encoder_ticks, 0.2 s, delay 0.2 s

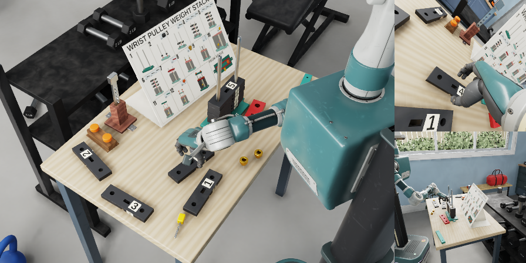R joints 43 5 -88 96 5 -83 70, 415 176 40, 5 -8 -100, 95 32 2, 56, tips 15 11 125, 23 82 125, 6 82 126, -10 40 66, -21 39 59. Torso joints 729. Base. Camera -351 533 1108, 60 -29 -75, -44 -90 0
2535,2107,1043,3138,2106,1100,2849,56,15,11,125,23,82,125,6,82,126,-10,40,66,-21,39,59,729,0,0,2048

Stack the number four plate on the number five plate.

2523,2106,1022,3099,2090,1141,2868,56,15,10,125,23,82,125,6,82,126,-10,40,66,-21,39,59,729,0,0,2048
